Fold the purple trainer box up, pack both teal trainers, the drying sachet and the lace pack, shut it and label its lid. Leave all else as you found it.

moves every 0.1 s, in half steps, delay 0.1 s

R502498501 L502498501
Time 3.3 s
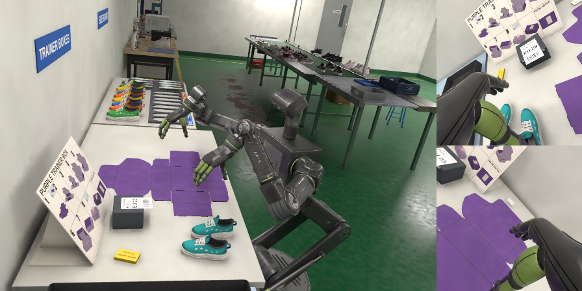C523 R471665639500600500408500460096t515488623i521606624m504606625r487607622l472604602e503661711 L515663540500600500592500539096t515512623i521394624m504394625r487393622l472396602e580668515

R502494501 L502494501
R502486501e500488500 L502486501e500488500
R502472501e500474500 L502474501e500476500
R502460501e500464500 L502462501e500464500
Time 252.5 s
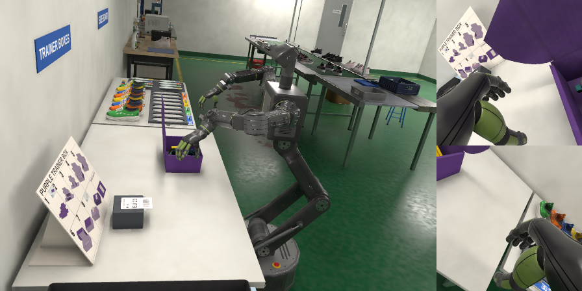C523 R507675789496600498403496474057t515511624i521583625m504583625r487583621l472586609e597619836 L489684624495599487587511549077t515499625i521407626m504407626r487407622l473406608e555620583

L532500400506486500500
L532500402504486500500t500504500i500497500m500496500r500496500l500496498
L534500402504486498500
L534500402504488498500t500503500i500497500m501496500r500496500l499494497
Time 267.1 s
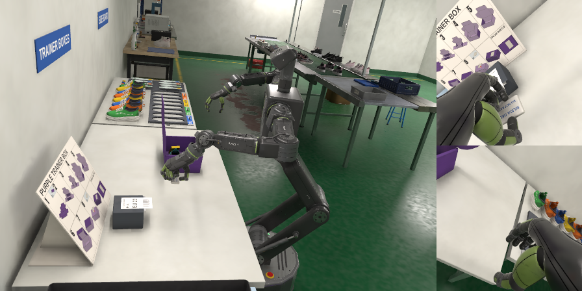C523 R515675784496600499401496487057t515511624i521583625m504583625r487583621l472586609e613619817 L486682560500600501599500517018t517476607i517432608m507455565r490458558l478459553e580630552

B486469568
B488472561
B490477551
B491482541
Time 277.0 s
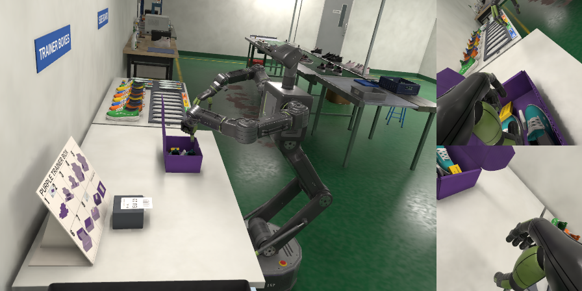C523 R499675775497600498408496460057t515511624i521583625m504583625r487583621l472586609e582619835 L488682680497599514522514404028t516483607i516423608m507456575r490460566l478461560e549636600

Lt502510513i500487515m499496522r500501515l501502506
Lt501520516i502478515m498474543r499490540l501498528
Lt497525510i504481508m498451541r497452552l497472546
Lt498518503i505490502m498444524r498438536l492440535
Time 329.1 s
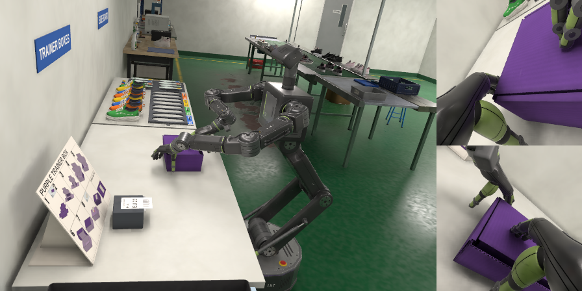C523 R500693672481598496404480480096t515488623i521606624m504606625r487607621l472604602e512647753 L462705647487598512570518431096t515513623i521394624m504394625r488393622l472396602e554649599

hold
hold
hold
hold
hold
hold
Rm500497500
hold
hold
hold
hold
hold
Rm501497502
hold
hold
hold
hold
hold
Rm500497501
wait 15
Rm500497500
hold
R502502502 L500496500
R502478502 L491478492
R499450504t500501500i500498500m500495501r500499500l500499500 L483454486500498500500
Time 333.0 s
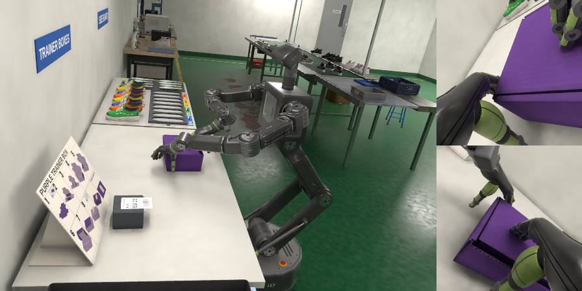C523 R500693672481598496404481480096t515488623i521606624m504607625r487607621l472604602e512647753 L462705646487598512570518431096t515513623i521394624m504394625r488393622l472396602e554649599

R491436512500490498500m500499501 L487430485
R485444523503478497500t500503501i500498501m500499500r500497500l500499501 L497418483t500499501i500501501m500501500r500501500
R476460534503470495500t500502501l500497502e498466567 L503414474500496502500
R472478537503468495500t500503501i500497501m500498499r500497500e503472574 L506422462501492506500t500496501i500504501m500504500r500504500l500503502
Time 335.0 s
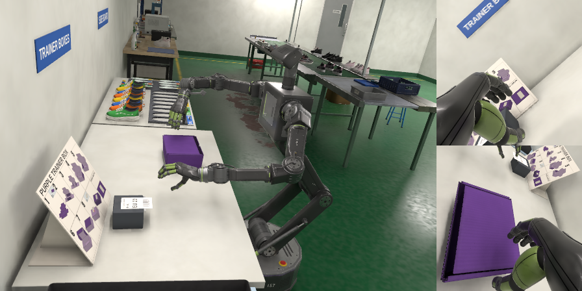C523 R472674706503600502475503403071t515504624i521591625m504590625r487590621l472593608e518632790 L473689571427569496569572493059t515490625i521417625m504416625r488415622l472416609e600666580

R470490537505464495500t500500499i500498500m500499500l501498500 L523512411505474524500t500496500i500505500m500505500l500504500
R472492537505464495500t500503500i500497500m500498500r500497500l500497500 L523512411505474526500t500496500i500505500m500505500r500505500l500504500
R472490537505464495500t500501500i500498500m500499500r500498500 L517508438505480517500t500496500i500504500m500505500
R472490537505466495500t500506500i500497500m500499500r500498500 L507502477t500496500l500501500
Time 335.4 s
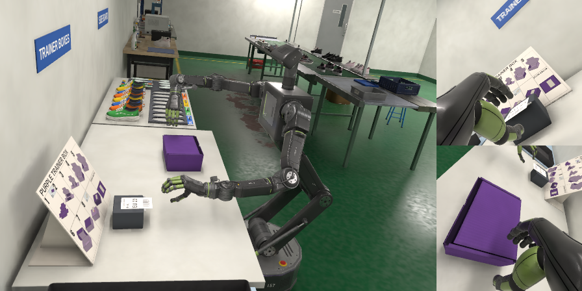C523 R466673712505600507498507400067t515506624i521589625m504588625r488587621l473589609e515632783 L477692554420558486557582507048t515485624i521422625m504422625r488422622l472421609e597684594

R480492526503476497500t500501500i500499500m500499500 Lt500495500i500503500m500501500
R493496513t500506500i500496500m500498500 L502494502498498502500t500499500i500501500
Rt500499500i500498500m500498500
Li500499500
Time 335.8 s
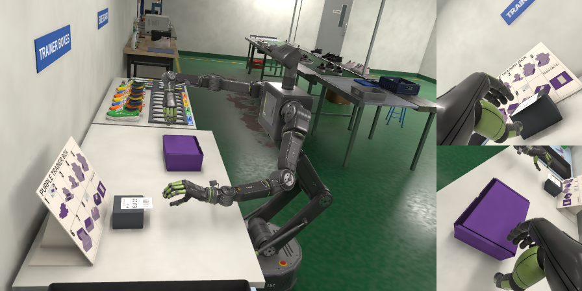C523 R461672718507599510519508402060t515510624i521586625m504586625r488585621l472587609e513630776 L479693548418553481552585511039t515480625i521427625m504425625r488424622l473423609e596686596

hold
hold
Lt500499500
R502500500 L500496502
hold
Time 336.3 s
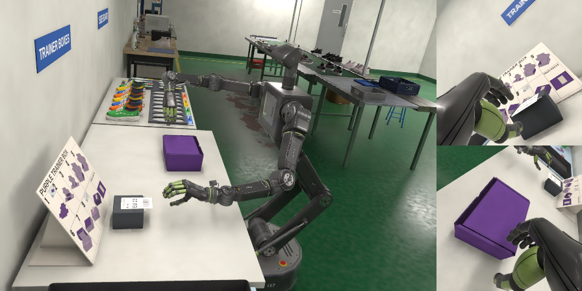C523 R461672719507599510519509402060t515509624i521584625m504585625r488585621l472587609e513630776 L479693548418553481552585511041t515481625i521426625m504425625r488424622l473423609e596686597

hold
hold
L482504496t500501500
L465514493
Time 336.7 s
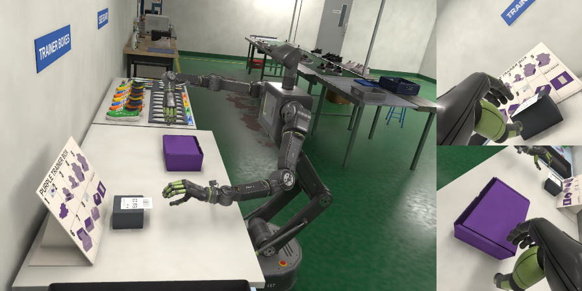C523 R461672718507599510519509402060t515509624i521584625m504585625r488585621l472587609e513630776 L478693547418553480552585511040t515481625i521426625m504425625r488424622l473423609e595686597

L457514493
L459510491t500499500m500501500r500501500
L465502491t500499500
L469500493i500501500r500502500l500501500
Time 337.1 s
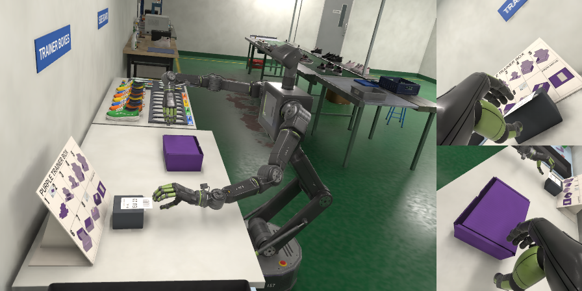C523 R461672718507599510519509402060t515509624i521584625m504585625r488585621l472587609e513630776 L468697546417553481552585511040t515481625i521426625m504426625r488425622l473423609e583683599

L471498494t500499500m500501500
L473496494
L484496497
L496496501
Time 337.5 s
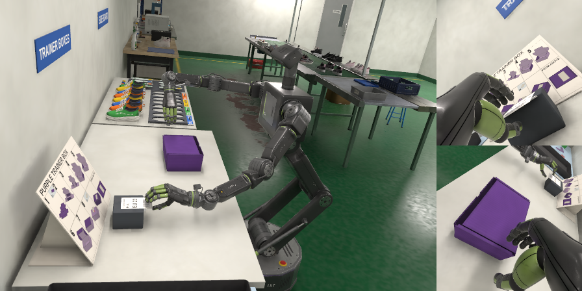C523 R461672718507599510519509402060t515509624i521584625m504585625r488585621l472587609e513630776 L462697544417553481552585511038t515480625i521427625m504427625r488426622l473424609e572676600

hold
Lt500495500i500505500m500505500r500505500l500504500
hold
R502498502 Lt500495500i500505500m500505500r500506500l500504500
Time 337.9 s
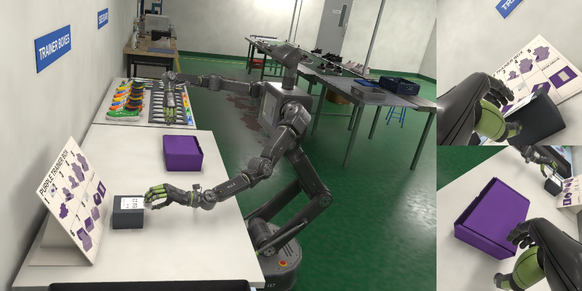C523 R461672718507599510519509402060t515509624i521584625m504585625r488585621l472587609e513630776 L461697544417553481552585511036t515479625i521428626m504428625r488428622l473425609e571675600

Lt500495500i500505500m500505500r500506500l500504500
Lt500495500i500505500m500505500r500506500l500505500
Lt500495500i500506500m500505500r500506500l500505500
Lt500495500i500506500m500505500r500506500l500505500
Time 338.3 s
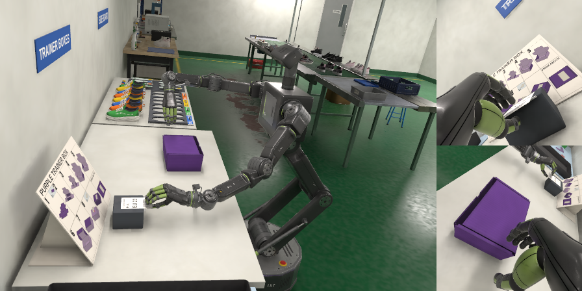C523 R461672719507599510519509402060t515509624i521584625m504585625r488585621l472587609e513630776 L461697544417553481552585511020t515471625i521436626m504436625r488437622l473432609e571675600

Lt500495500i500506500m500505500r500506500l500506500
Lt500495500i500506500m500505500r500506500l500506500
Lt500495500i500506500m500505500r500506500l500506500
Lt500495500i500506500m500505500r500506500l500506500
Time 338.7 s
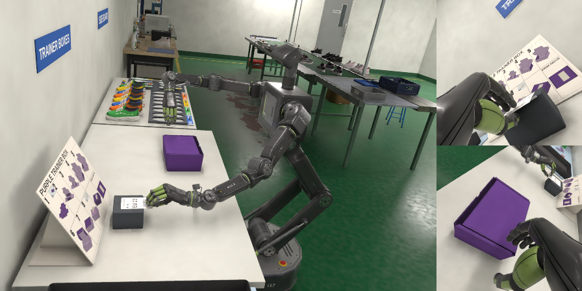C523 R461672718507599510519509402060t515509624i521584625m504585625r488585621l472587609e513630776 L461697544417553481552585511007t515465625i521443626m504442625r488445622l473439610e571675600

Lt500495500i500506500m500505500l500506500
Lt499494500i500502500m500505500l500505500
Lt500496498i500504498m500501499r500505499l500507500
Lt500490496i499507497m500501498
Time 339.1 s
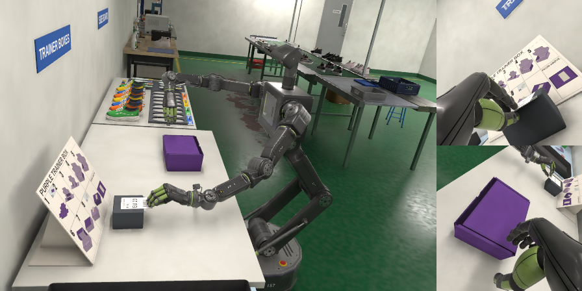C523 R461672719507599510519509402060t515509624i521584625m504585625r488585621l472587609e513630776 L462697544417553481552585511002t515463626i521446627m504447626r488449622l472446610e571675600

Lt501485494i499509496m500503497r500503499
Lt502483494i499509497
Lm500502499r501503498
Lt502486495r501504498
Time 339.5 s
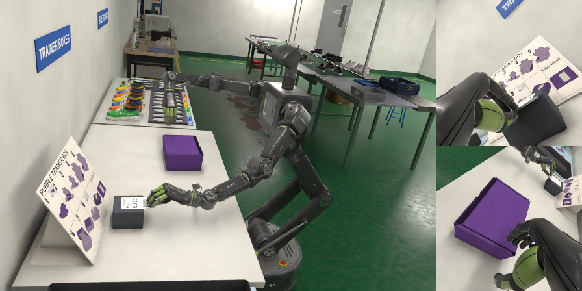C523 R461672719507599510519509402060t515509624i521584625m504585625r488585621l472587609e513630776 L461696544417553481552585510000t515461624i521448626m504447624r487450622l473451610e570675600

L503500503
R500496500 L509498504r500503498
R498496500 L517494506
L527488508
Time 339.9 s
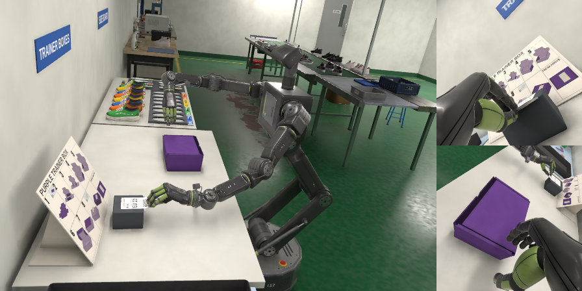C523 R460672718507599510519509402060t515509624i521584625m504585625r488585621l472587609e513630776 L462696544417553481552585511000t515460624i521447626m504447624r487449622l473451610e571676600

L534482511i499510496m500503499
L538472512
L536464512t501489496r501500500
L534454513
